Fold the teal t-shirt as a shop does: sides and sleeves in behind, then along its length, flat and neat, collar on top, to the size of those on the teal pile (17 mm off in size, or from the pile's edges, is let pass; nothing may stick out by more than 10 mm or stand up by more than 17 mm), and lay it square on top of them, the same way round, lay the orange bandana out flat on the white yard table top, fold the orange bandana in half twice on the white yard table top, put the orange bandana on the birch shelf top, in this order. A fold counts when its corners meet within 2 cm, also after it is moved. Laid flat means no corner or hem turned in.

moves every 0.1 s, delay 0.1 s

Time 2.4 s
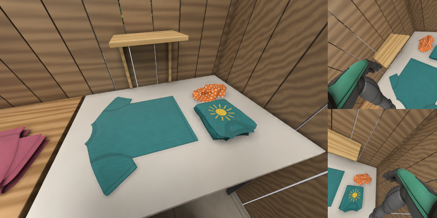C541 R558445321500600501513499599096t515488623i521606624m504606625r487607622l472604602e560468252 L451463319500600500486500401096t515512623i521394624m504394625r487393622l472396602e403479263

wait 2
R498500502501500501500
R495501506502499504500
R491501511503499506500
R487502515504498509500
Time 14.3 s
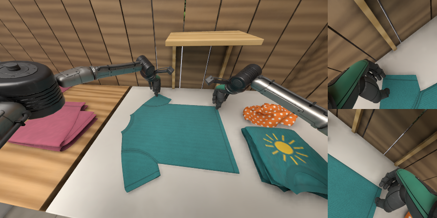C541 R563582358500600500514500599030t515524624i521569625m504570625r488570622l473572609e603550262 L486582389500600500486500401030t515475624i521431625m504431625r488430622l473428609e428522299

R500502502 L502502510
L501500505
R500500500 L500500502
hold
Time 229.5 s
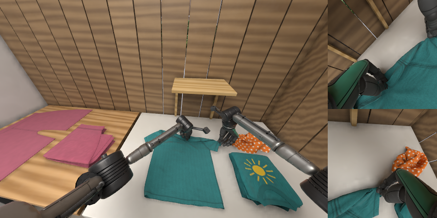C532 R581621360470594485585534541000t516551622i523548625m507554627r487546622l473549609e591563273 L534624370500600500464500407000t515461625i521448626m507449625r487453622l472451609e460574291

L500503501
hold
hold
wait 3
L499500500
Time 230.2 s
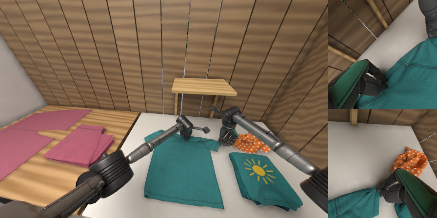C532 R581621360470594485585534541000t516551622i523548625m507554627r487546622l473549609e591563273 L534624370500600500464500407000t515461625i521448626m507449625r487453622l472451609e461574291

L499496501501501500500
L500492502502501499500
L500488502503502498500
L501486503503502498500
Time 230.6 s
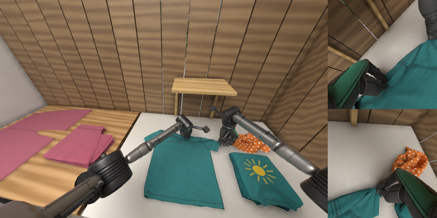C532 R581621360470594485585534541000t516551622i523548625m507554627r487546622l473549609e591563272 L534622370501600502463502407000t515461625i521447626m507449626r487453622l472451609e460574291

L501486505504502499500
L502487509504502499500
L503489511503502499500e501492506
L503491511502501499500e503491506
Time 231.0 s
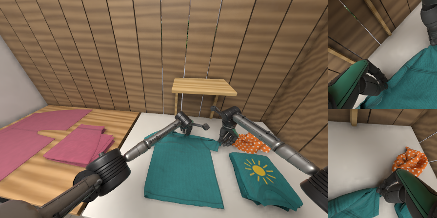C532 R581621360470594485585534541000t516551622i523548625m507554627r487546622l473549609e591563272 L535617373503600507460507408000t515461625i521447626m507449626r487453622l472451609e458574292

L503493510502501499500
L502496506502501499500
hold
hold
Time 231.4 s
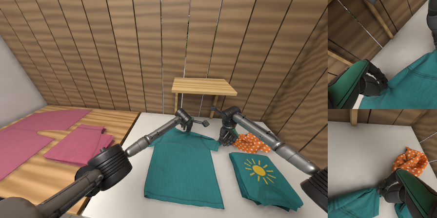C532 R581621360470594485585534541000t516551622i523548625m507554627r487546622l473549609e591563272 L536614377504599509459510409000t515461625i521447626m507449626r487453622l472451609e459571294

hold
hold
hold
hold
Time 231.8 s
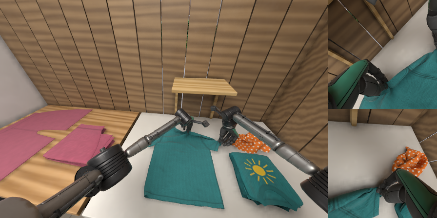C532 R581621360470594485585534541000t516551622i523548625m507554627r487546622l473549609e591563272 L536614377504599510459510409000t515461625i521447626m507449626r487453622l472451609e459571293

hold
hold
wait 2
L501499504501501499500
L502500509503502498500
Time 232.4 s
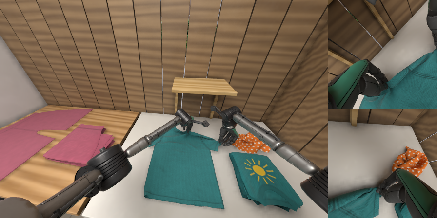C532 R581621360470594485585534541000t516551622i523548625m507554627r487546622l473549609e591563272 L536614377504599509459510409000t515461625i521447626m507449626r487453622l472451609e459571293

L503501513505502498500
L503502515505503497500
L503502516506503497500e504492503
L503502516506503497500e503490505
